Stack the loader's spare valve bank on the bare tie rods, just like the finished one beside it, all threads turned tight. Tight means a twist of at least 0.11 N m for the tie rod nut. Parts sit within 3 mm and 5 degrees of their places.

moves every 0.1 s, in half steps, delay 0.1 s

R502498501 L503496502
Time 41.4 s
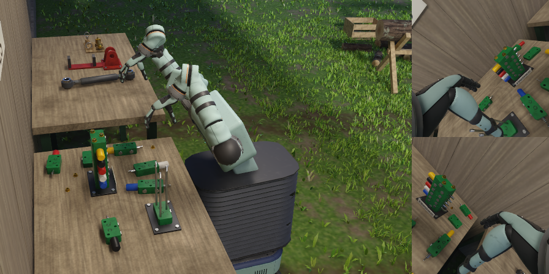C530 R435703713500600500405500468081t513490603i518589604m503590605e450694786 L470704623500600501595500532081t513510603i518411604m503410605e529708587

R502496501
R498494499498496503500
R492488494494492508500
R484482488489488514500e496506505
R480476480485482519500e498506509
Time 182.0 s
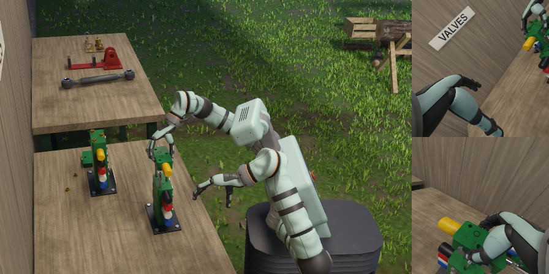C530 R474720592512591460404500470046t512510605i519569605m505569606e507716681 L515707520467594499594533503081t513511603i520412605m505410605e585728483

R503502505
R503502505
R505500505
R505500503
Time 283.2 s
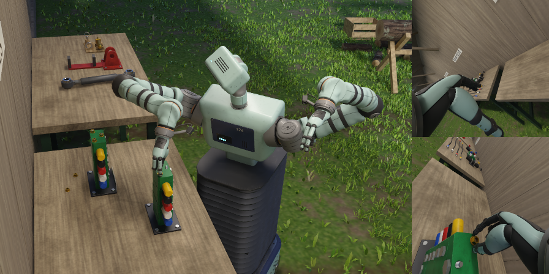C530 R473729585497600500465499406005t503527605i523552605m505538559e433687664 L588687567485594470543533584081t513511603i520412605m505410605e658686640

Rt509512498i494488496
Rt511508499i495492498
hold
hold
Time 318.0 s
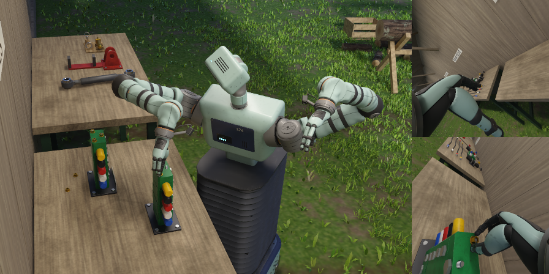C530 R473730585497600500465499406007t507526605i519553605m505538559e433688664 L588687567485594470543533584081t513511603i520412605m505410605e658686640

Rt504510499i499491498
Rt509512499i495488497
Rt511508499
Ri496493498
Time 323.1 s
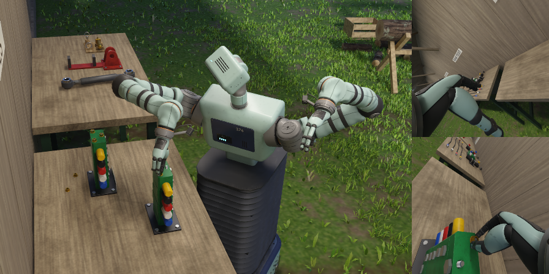C530 R473730585497600501465500406002t513530605i513550605m505537561e433688664 L588687567485594470543533584081t513511603i520412605m505410605e658686640

Rm500500497
hold
Rm500500497
hold
hold
Rt502511496m500500498
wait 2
Rm500501498
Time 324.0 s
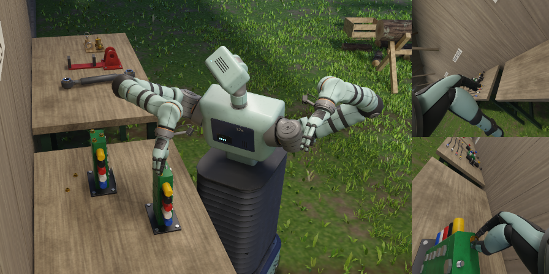C530 R473730585497600501465500406002t513530604i514550605m505537554e433688664 L588687567485594470543533584081t513511603i520412605m505410605e658686640

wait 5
Rt501509497i501492497m500500501
Rt500498500i500502500m500500502
Rt500495500i501505500
Rt497496500i504504500m500500502
Rt492500500i507501500m500500502
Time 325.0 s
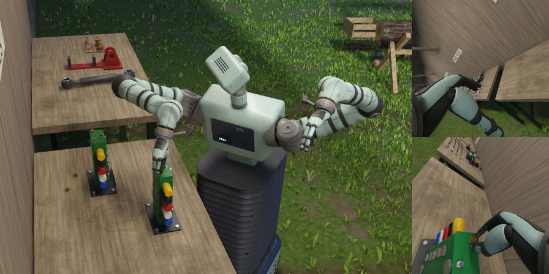C530 R473730585497600501465500406007t512527604i514553605m505538554e433688664 L588687567485594470543533584081t513511603i520412605m505410605e658686640

Rt490504500i509497500
Rt491505500i508495500m500500502
Rt498507500i503493500
Rt505510499i497490498
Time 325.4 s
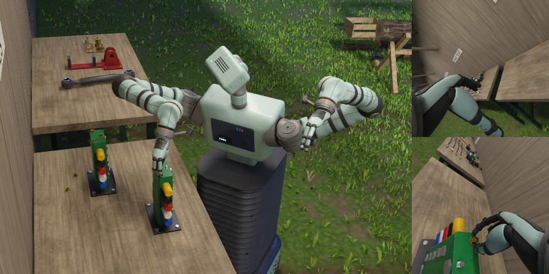C530 R473730585497600501465500406003t502529605i524551605m505538557e433688664 L588687567485594470543533584081t513511603i520412605m505410605e658686640

Rt510512498i494488496
Rt511508499i495492497
Rm500500501
hold
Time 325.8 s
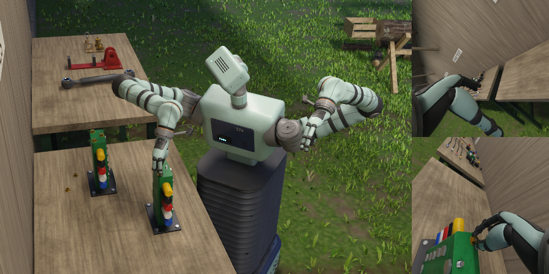C530 R473730585497600501465500406000t505533605i521547605m505538557e433688664 L588687567485594470543533584081t513511603i520412605m505410605e658686640

Rt510508498i497492497
Rt510508497
Rt510509496i497492496
Ri497491496
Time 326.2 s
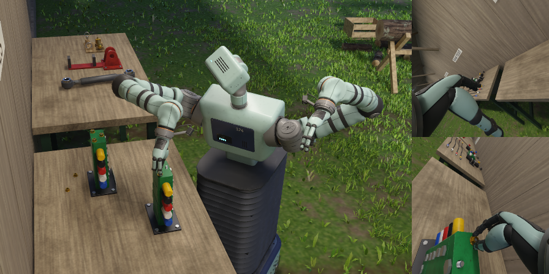C530 R473730585497600501465500406000t506532605i519548605m505538558e433688664 L588687567485594470543533584081t513511603i520412605m505410605e658686640

Rt510510497i497491496
Rt510511497i497491496
Rt504499500i498502500
Rt503496500i499504500
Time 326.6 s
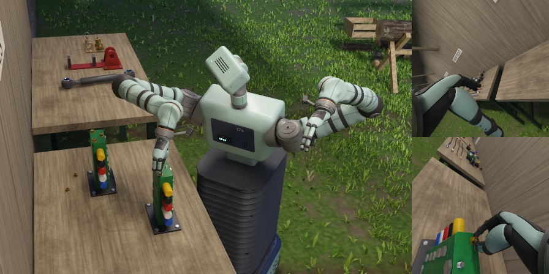C530 R473730585498600501465500406000t506531604i516549605m505538558e433688664 L588687567485594470543533584081t513511603i520412605m505410605e658686640

Rt503495500i501505500
Rt501497500i502503500
Rt497500500i505500500
Rt494503500i507497500
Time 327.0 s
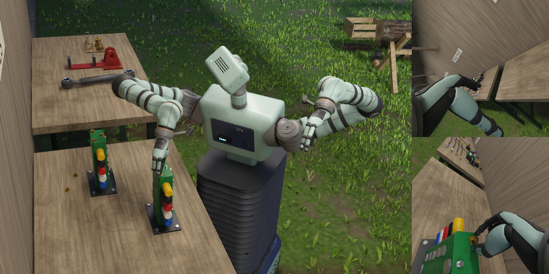C530 R472730585497600501465500406007t508526604i517554605m505538558e433688664 L588687567485594470543533584081t513511603i520412605m505410605e658686640

Rt493505500i507496500
Rt497506500i503495499
Rt503508500i498492499
Rt508511499i494489497
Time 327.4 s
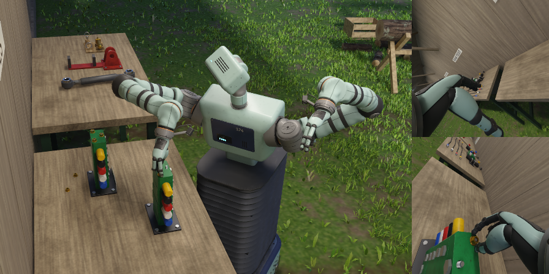C530 R473730585497600501465500406000t502531604i524549605m505538558e433688664 L588687567485594470543533584081t513511603i520412605m505410605e658686640

Rt510511498i494489497
Rt510506499i496493498
hold
Ri498493497
Rt510507498
Ri497493497
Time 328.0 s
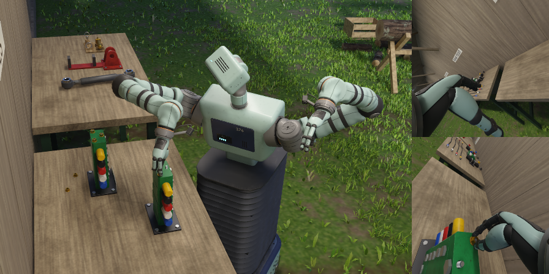C530 R473730585498600500465500406000t506532605i520547605m505538558e433688664 L588687567485594470543533584081t513511603i520412605m505410605e658686640

Rt509508498
Ri497492496
Rt509509497
hold
Rt506508498i500493497
Rt502501499i501500499
Rt499496500i502505500
Rt500495500
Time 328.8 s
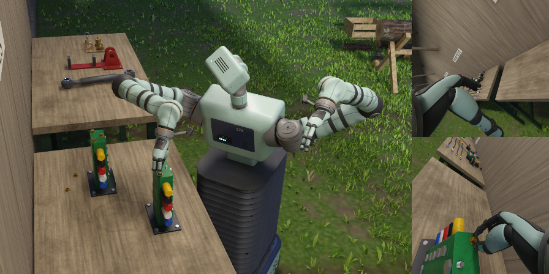C530 R473730585497600501465500406000t505532604i519548605m505538558e433688664 L588687567485594470543533584081t513511603i520412605m505410605e658686640

Rt503495501i499505501
Rt505496500i496503500
Rt506497500i494503500
Rt499500500i501500500
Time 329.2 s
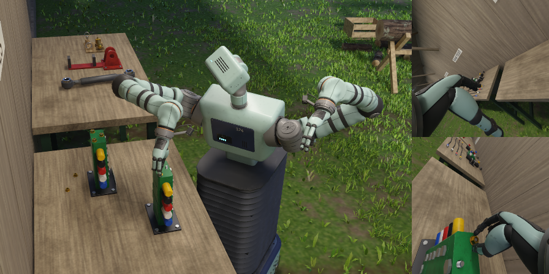C530 R473730585497600501465500406007t507527604i519554605m505538558e433688664 L588687567485594470543533584081t513511603i520412605m505410605e658686640

Rt501499500i498500500m500499502
Rt503499500i498500500m500499504
Ri496500500
Rt503493500i497506500
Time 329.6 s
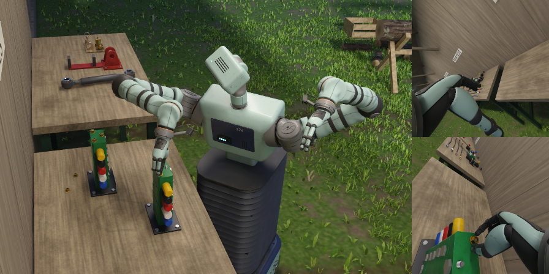C530 R473730585497600501465500406008t510525604i515555605m505537560e433688664 L588687567485594470543533584081t513511603i520412605m505410605e658686640

Rt501488500i499511500
Rt500486500i499514500
Ri500510500
hold
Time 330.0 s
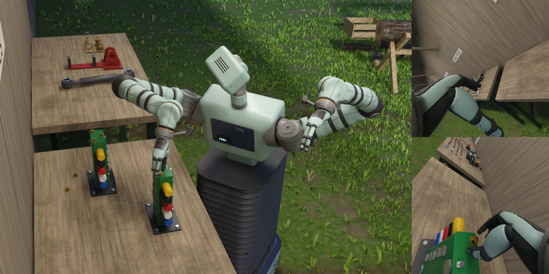C530 R473730585497600501465500406023t513515604i513564605m505537562e433688664 L588687567485594470543533584081t513511603i520412605m505410605e658686640

hold
hold
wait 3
R499486502
R499464502
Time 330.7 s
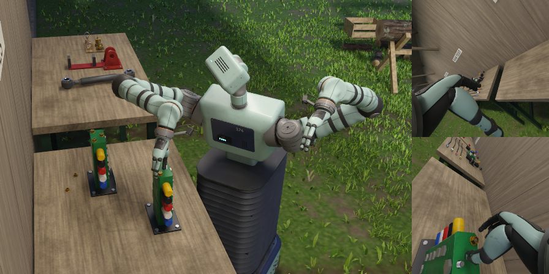C530 R473730585497600501465500406031t512510604i513569605m505537562e433688664 L588687567485594470543533584081t513511603i520412605m505410605e658686640

R497454503502498496500
R487456499507492488500
R474468495511484481500
R459482493512480477500
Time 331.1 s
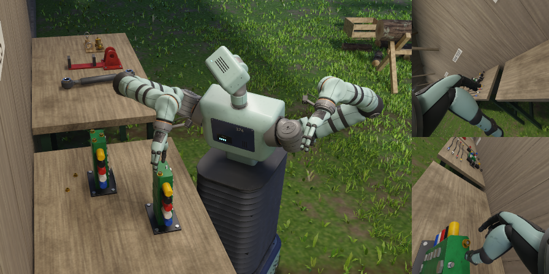C530 R472722585501600503467503406031t512510604i513569605m505537562e433686665 L589687567485594470543533584081t513511603i520412605m505410605e658686640

R445496495511476476500
R435506498508472477500
R424514504505470478500
R415520510500468480500
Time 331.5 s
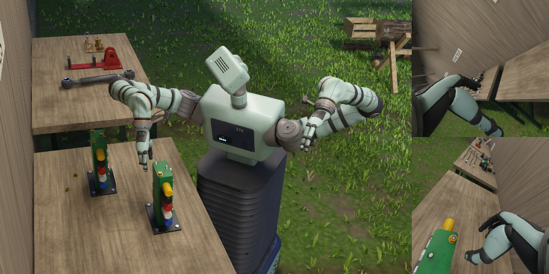C530 R461721583517598513487516402031t512510604i513569605m505537562e428693667 L588687567485594470543533584081t513511603i520412605m505410605e658686640

R407526518494468484500
R401530526491470491500
R400530534488472497500
R402530540487474501500
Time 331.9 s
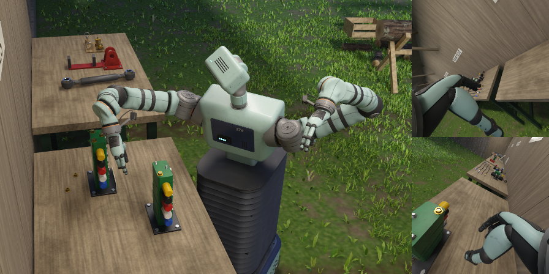C530 R441726586525595516512513402031t512510604i513569605m505537562e421704672 L588687567485594470543533584081t513511603i520412605m505410605e658686640

R406530544485478504500
R409530547487480510500
R410530550488482512500e487516534
R414532551489486515500
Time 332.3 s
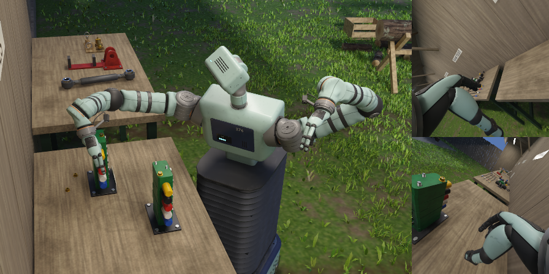C530 R419734595521597509529503404031t512510604i513569605m505537562e417711681 L588687567485594470543533584081t513511603i520412605m505410605e658686641

R415536554493488516500
R416538557495488517500
R421542559495488515500
R428546560496488514500
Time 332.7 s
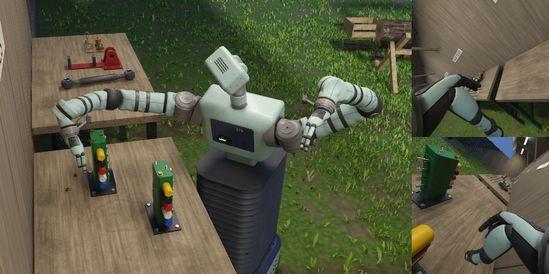C530 R400742607509600504538501408031t512510604i513569605m505537562e414714690 L588687567485594470543533584081t513511603i520412605m505410605e657687640

R432552560498488514500
R438560560499490513500
R451566557499490508500
R465572550500488504500
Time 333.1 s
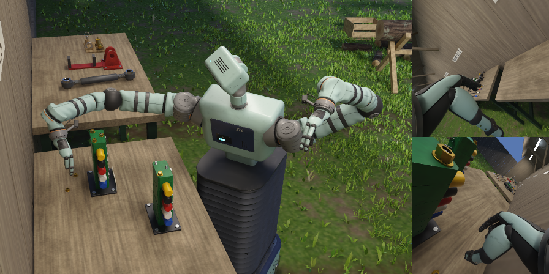C530 R384755620499600502546502411031t512510604i513569605m505537562e413719697 L588687567485594470543533584081t513511603i520412605m505410605e657687640

R479568539500486500500
R490562528499486497500
R496552518499488497500e500538489
R499538513499490497500e503538488
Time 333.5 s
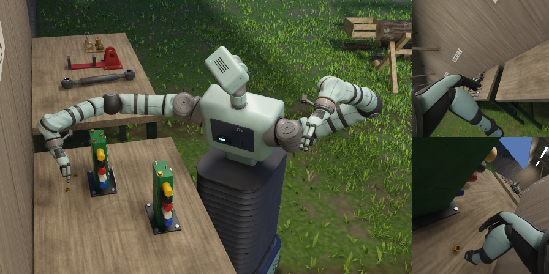C530 R378770628499600501555502416031t512510604i513569605m505537562e413725699 L588687567485594470543533584081t513511603i520412605m505410605e657687640

R502524510499494497500e502530490
R502508505
hold
hold
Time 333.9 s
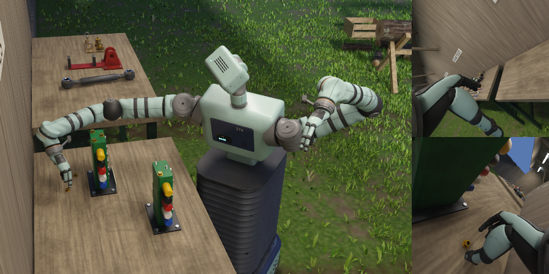C530 R378777630500600500559500419031t512510604i513569605m505537562e413731698 L588687567485594470543533584081t513511603i520412605m505410605e658686640

hold
hold
R504496502
R504496500
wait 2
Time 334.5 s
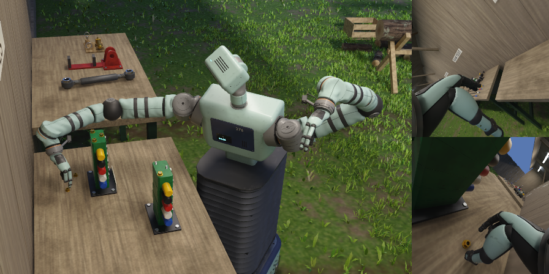C530 R378776630500600500559500419031t512510604i513569605m505537562e413731698 L588687567485594470543533584081t513511603i520412605m505410605e658686640

hold
R504502502t500506500i500495500
R503510503499498502500i500489500
R503514503e502522496
R502516501t500504500i500495500e501522492
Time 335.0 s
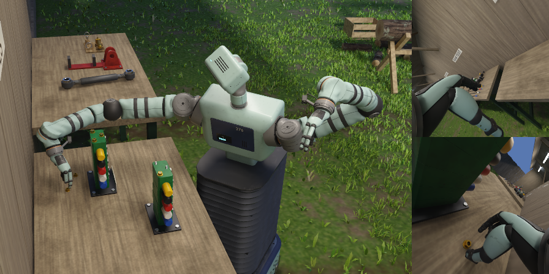C530 R378778630500600500559500419025t513513604i513565605m505537562e413731698 L588687567485594470543533584081t513511603i520412605m505410605e658686640

R502516501t500503500i500497500
R502512501t500503500
R504512502t500504500
R504512502t500502500i500498500
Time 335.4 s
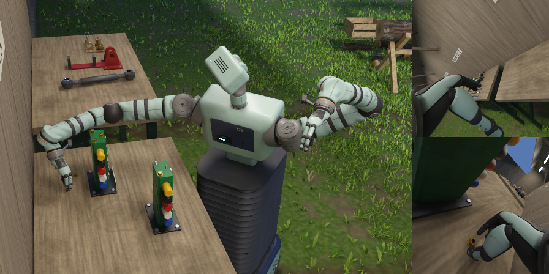C530 R378782630500600500559500419018t513517604i513559605m505537562e413735698 L588687567485594470543533584081t513511603i520412605m505410605e658686640

R502506501t500506499i500493499m500500499
Rt500501500i500499500m500500501
Rt500501500i500502500
Rm500500501
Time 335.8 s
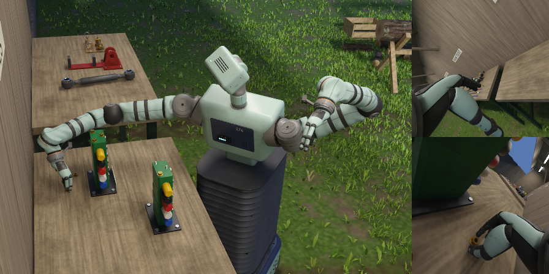C530 R378784630500600500559500419012t513521604i513554605m505537562e413736698 L588687567485594470543533584081t513511603i520412605m505410605e658686640

hold
R501498503
R500500504
hold
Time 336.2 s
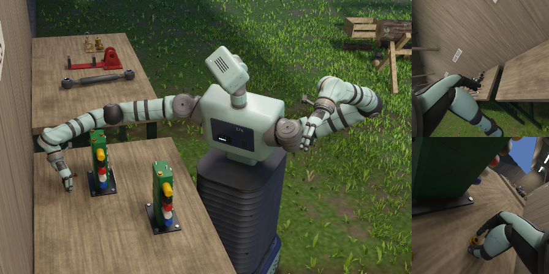C530 R378784630500600500559500419014t513521604i513558605m505537563e413736698 L588687567485594470543533584081t513511603i520412605m505410605e658686640

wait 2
Rt500505500i500496500
hold
Ri500496500
Rt500504500i500496500
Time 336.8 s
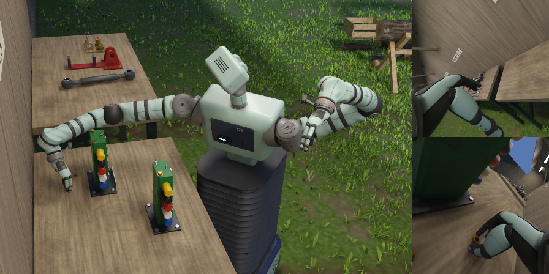C530 R378784630500600500559500419010t513524604i513556605m505537563e413736698 L588687567485594470543533584081t513511603i520412605m505410605e658686640

Rt500503500i500496500
Rt500503500i500496500
Rt500504500i500495500
Rt500499500i500498500
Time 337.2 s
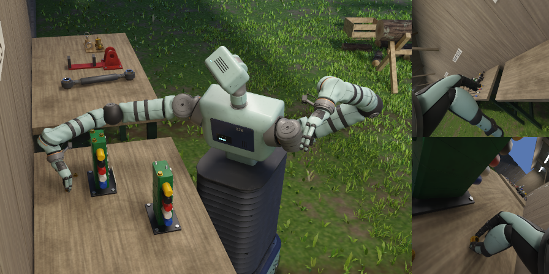C530 R378784630500600500559500419004t513527604i513552605m505537563e413736698 L588687567485594470543533584081t513511603i520412605m505410605e658686640

Rt500503499i500496499m500500499
Rt500508497i501492497m500500497
R502498501499500497500t501511496i502490496
Rm500500497
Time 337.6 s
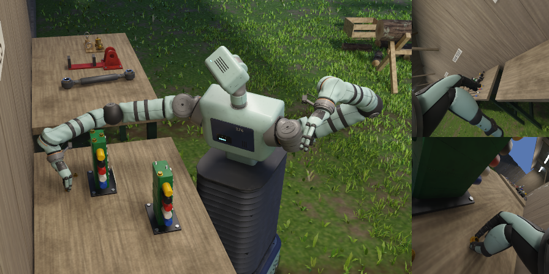C530 R378784630500600500559500419003t513528604i513550605m505537562e413736698 L588687567485594470543533584081t513511603i520412605m505410605e658686640

R504496502500500500500t501511497m500500497
hold
Rm500500497
hold
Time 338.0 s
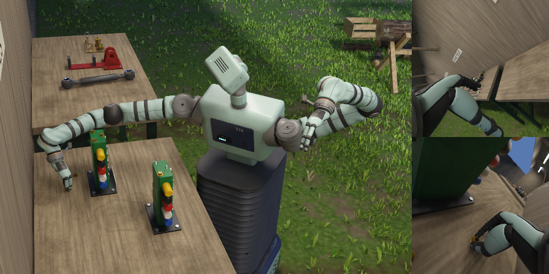C530 R378784630501600500559499419002t513529604i514549605m506537558e413736698 L588687567485594470543533584081t513511603i520412605m505410605e658686640

hold
R502480501i501490497m500500498
R502464501
R504448500500502500500
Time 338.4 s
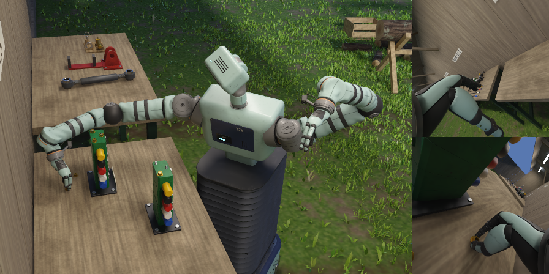C530 R378782630500600500559500419002t513529604i513550605m506537555e413735698 L588687567485594470543533584081t513511603i520412605m505410605e658686640

R508434497502506501500t502510497m500500498
R514420489503510503500
R522412481505512504500
R532408473504512502500
